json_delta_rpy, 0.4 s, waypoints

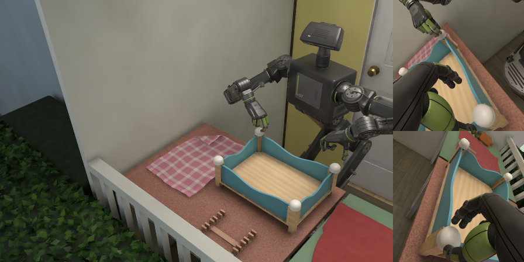R 369 -39 181, -2 5 -100, 2 100 5, 36, tips 17 18 125, 24 68 125, 6 70 125, -10 42 59, -22 40 54. L 303 347 232, 1 -3 -100, -11 99 -3, 73, tips 15 -3 125, 24 -91 126, 6 -91 126, -10 -40 66, -21 -39 59. Base. Camera 1439 1123 1281, -42 -70 -58, -83 56 -6

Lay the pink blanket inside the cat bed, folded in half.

{"right": {"position": {"x": 34.8, "y": -34.2, "z": 38.8}, "rotation": {"roll": -0.5, "pitch": 0.3, "yaw": -7.3}, "grip": 0.77, "thumb": {"thumb_x": -1.3, "thumb_y": -16.0, "thumb_z": -0.1}, "index": {"index_x": 0.2, "index_y": 22.6, "index_z": 0.0}, "middle": {"middle_x": 0.0, "middle_y": 21.5, "middle_z": 0.0}, "ring": {"ring_x": 0.0, "ring_y": 0.0, "ring_z": 4.1}, "little": {"little_x": -0.1, "little_y": -0.1, "little_z": 3.1}}, "left": {"position": {"x": 52.3, "y": -77.2, "z": -1.3}, "rotation": {"roll": 0.0, "pitch": 0.3, "yaw": 14.3}, "grip": 0.78, "thumb": {"thumb_x": 0.0, "thumb_y": 0.8, "thumb_z": 0.0}, "index": {"index_x": 0.0, "index_y": -0.4, "index_z": 0.0}, "middle": {"middle_x": 0.0, "middle_y": -0.6, "middle_z": 0.0}, "ring": {"ring_x": 0.0, "ring_y": -0.1, "ring_z": 0.1}, "little": {"little_x": 0.2, "little_y": 0.1, "little_z": 0.0}}}
